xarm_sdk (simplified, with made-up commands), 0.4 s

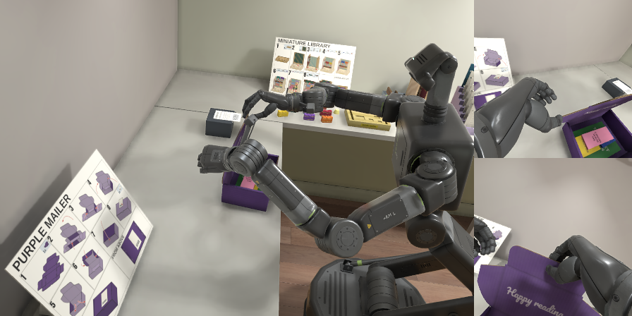R 619 52 1057, 65 37 -66, 71 -1 70, 0, tips 17 39 123, 21 54 126, 4 52 124, -12 50 122, -28 51 109. L 659 250 1004, -1 -71 -71, -100 1 0, 35, tips 15 -22 124, 21 -72 125, 4 -72 125, -12 -72 122, -28 -74 109. Base. Camera 463 1190 1658, 13 -82 -56, -97 -21 9
right.set_servo_cartesian([618.7, 51.8, 1057.5, 133.3, -15.5, 105.3])
right.set_gripper_position(0)
right.move_thumb(16.6, 39.5, 123.1)
right.move_index(21.3, 54.2, 125.9)
right.move_middle(3.9, 52.0, 124.3)
right.move_ring(-12.2, 50.3, 121.8)
right.move_little(-27.7, 51.4, 109.4)
left.set_servo_cartesian([658.6, 250.1, 1003.6, -179.9, -44.9, -90.9])
left.set_gripper_position(306)
left.move_thumb(15.1, -22.1, 124.0)
left.move_index(21.0, -71.9, 125.1)
left.move_middle(4.1, -71.6, 125.3)
left.move_ring(-12.3, -72.4, 121.9)
left.move_little(-27.5, -74.3, 109.1)
base.move(0.0, 0.0, 0.0)

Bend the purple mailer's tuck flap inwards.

right.set_servo_cartesian([608.4, 52.2, 1030.9, 117.3, -10.4, 108.5])
right.move_thumb(16.0, 47.4, 120.6)
right.move_index(20.2, 46.1, 122.3)
right.move_middle(4.6, 50.3, 123.7)
right.move_ring(-12.1, 49.3, 121.4)
right.move_little(-27.6, 50.0, 109.4)
left.set_servo_cartesian([659.2, 250.3, 1003.4, -179.9, -44.9, -90.8])
left.set_gripper_position(308)
left.move_thumb(15.2, -22.7, 124.2)
left.move_middle(4.1, -71.7, 124.5)
left.move_ring(-12.3, -72.3, 121.9)
left.move_little(-27.5, -74.1, 109.1)
base.move(0.1, 0.0, 0.0)
